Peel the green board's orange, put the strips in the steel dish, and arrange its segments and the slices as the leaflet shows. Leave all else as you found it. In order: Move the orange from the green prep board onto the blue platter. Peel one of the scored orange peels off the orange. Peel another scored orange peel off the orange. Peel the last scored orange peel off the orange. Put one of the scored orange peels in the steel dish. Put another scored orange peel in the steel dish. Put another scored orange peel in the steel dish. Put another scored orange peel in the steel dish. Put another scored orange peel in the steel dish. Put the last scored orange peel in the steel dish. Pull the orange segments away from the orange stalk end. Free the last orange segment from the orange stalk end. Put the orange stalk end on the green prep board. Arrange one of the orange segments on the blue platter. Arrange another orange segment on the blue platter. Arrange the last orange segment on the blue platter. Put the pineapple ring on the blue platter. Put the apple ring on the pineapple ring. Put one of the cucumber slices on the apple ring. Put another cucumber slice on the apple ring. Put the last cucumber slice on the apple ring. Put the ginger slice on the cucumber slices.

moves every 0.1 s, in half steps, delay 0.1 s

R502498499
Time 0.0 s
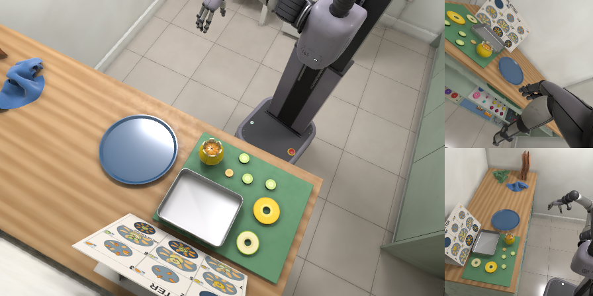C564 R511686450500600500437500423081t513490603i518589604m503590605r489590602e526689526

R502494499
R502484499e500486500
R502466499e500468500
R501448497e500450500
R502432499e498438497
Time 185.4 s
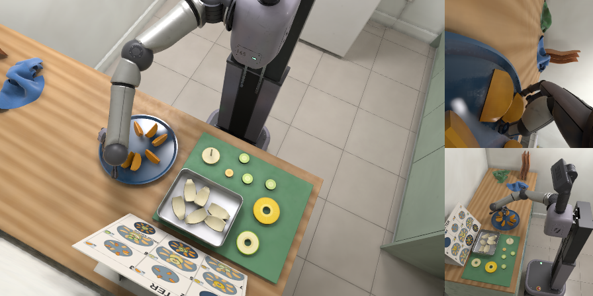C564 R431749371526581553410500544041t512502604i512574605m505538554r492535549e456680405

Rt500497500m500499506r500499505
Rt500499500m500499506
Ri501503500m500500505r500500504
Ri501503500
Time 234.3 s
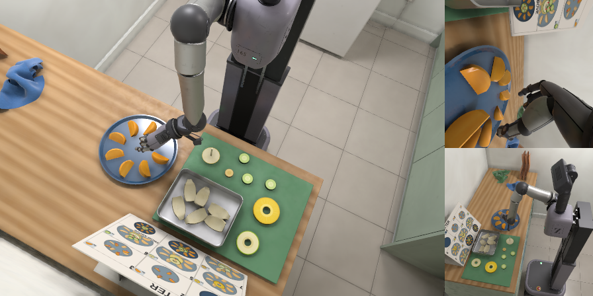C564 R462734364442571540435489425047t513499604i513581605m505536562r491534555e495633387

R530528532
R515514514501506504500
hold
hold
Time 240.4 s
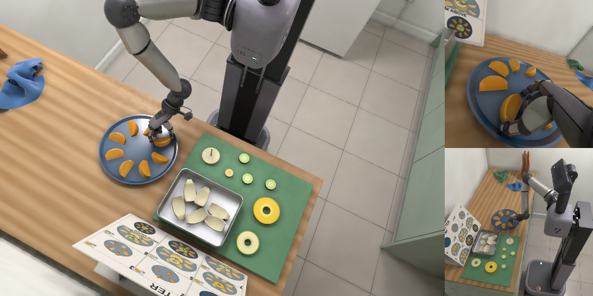C564 R470749371513591461405500468037t512506604i513573605m505537555r491535549e450648413

Rt500498500i500502500m500499501r500500501
Rt500497500i500503500
Rt500496500i500504500
Rt500493500i500505500m500500503r500499503
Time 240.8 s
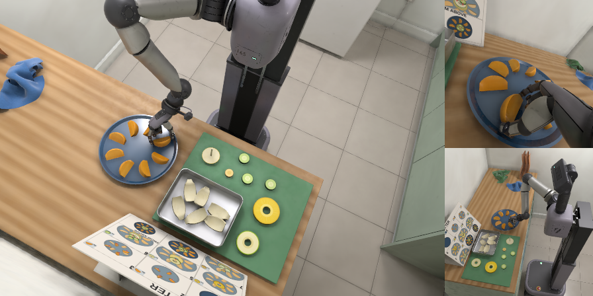C564 R470749371513591461405500468039t512504604i513576605m505536555r491535549e450648413

R503500501t500492500m500500505r500499504
Rt500492500m500500505r500499504
Rt500491499m500500504r500500503
R504498501t500490498
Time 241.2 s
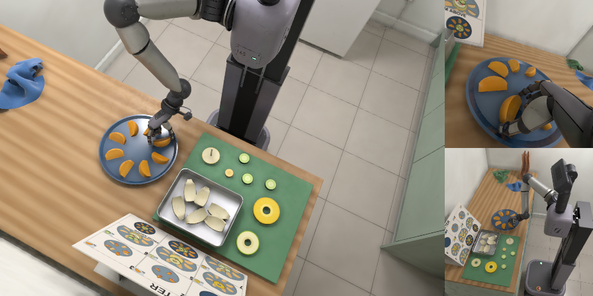C564 R470749371513591461405500468043t513503605i512580605m505536559r491534553e450648413

R504486501m500500502r500500502
R504466501t500489498
R504432501
R502404499t499497499e504420551
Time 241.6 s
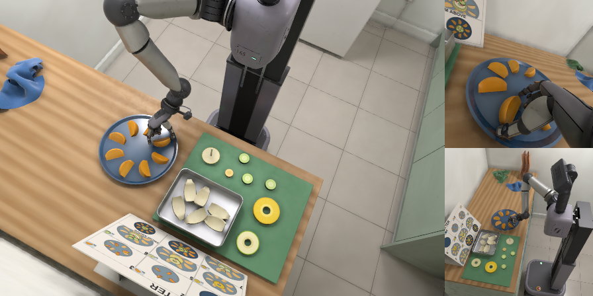C564 R470748371513591461405500468050t513496604i513580605m505536562r491534555e450647413

R502394499t500504500
R503404501t500506501
R503434501
hold
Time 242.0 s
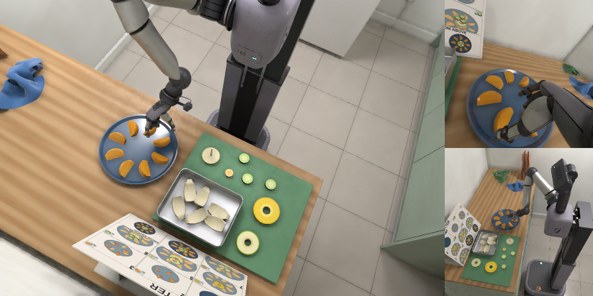C564 R470733371513591461405500468050t513496604i513580605m505536562r491534556e451634421

hold
hold
hold
hold
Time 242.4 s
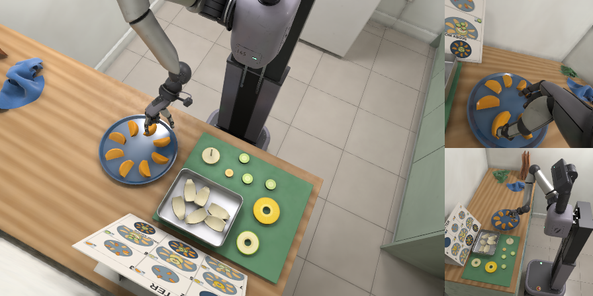C564 R470729371513591461405500468048t513498604i513580605m505536562r491534556e452630424

B500503500
B500512500
R504498499 B500525500
B500538500
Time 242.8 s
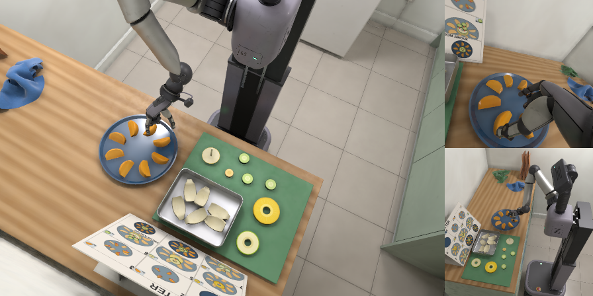C564 R472729370513591461405500468048t513498604i513580605m505536562r491534556e454630423

B500549499
B500558499
B499564499
B499567500
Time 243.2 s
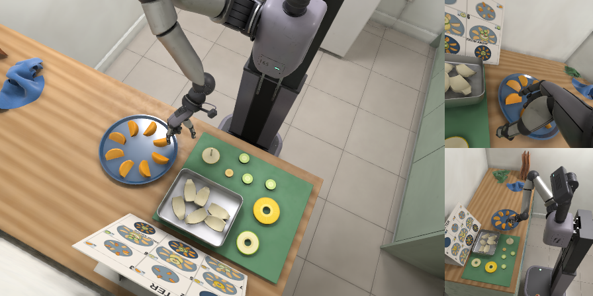C564 R491729361513591461405500468048t513498604i513580605m505536562r491534556e470630415

B500567500
B500564500
B500558499
B500549499
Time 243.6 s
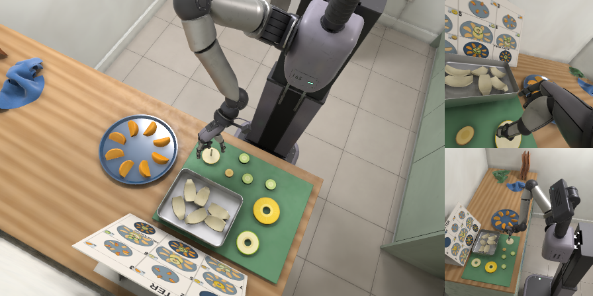C564 R516729349513591461405500468048t513498604i513580605m505536562r491534556e495630404

B500537500
B500524500
B500511500
hold
